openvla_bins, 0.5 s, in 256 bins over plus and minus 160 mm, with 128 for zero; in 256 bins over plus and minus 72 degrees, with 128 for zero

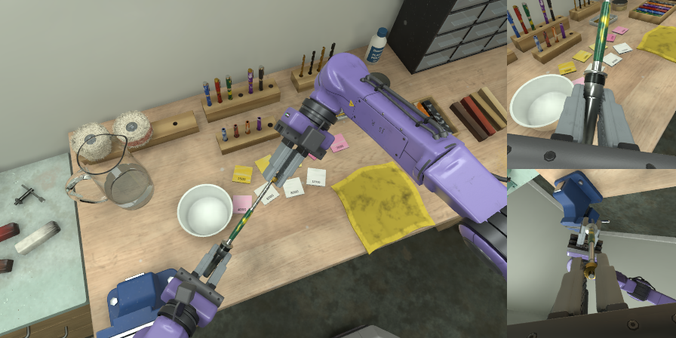R 39 14 616, -55 81 18, 80 46 38, 15. L -69 173 651, 41 -57 71, 82 57 -3, 19. Camera 818, -2 -45 -89

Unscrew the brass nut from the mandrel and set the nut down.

128 128 128 174 60 113 0 128 128 128 128 128 128 1
